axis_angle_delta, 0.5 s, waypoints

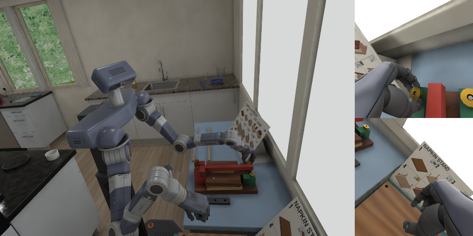R 414 -359 242, 0 0 -100, 99 17 0, 18, tips 15 24 125, 16 69 125, 7 44 74, -10 40 66, -22 39 59. L 673 118 96, 0 0 -100, -83 -55 1, 18, tips 15 -32 124, 24 -66 125, 6 -64 124, -10 -40 61, -21 -40 55. Base. Camera 486 -847 887, -18 88 -43, 98 13 -13

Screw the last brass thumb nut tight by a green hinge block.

right position: 0.0 0.0 0.0; gripper: 1.8; thumb: 0.0 -0.1 0.0; index: 0.0 0.0 0.0; middle: 0.0 0.0 0.0; ring: 0.0 0.0 0.0; little: 0.0 0.0 0.0
left position: 0.1 0.2 0.0; rotation: 0.00 0.00 -1.00 60.9; gripper: 0.4; thumb: 0.1 -0.3 -0.1; index: 0.0 0.2 0.0; middle: 0.0 0.1 0.0; ring: -0.1 -0.1 -0.3; little: 0.0 -0.1 -0.3
base: 0.0 0.0 0.0
